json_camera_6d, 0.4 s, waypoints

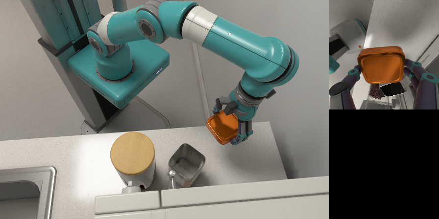R 158 40 628, -13 54 83, 48 77 -43, 75, tips 0 -48 122, 10 41 123, -10 42 124. Camera 714, 1 -48 -88
{"arm": {"position": [0.158, 0.040, 0.628], "rotation": [0.867, -0.343, 0.361, 0.480, 0.767, -0.426], "gripper": 0.075, "thumb": [0.000, -0.048, 0.122], "index": [0.010, 0.041, 0.123], "middle": [-0.010, 0.042, 0.124]}}

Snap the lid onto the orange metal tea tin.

{"arm": {"position": [0.089, 0.087, 0.601], "rotation": [0.716, -0.515, 0.471, 0.687, 0.637, -0.348], "gripper": 0.061, "thumb": [0.000, -0.015, 0.119], "index": [0.010, 0.007, 0.116], "middle": [-0.010, 0.021, 0.123]}}
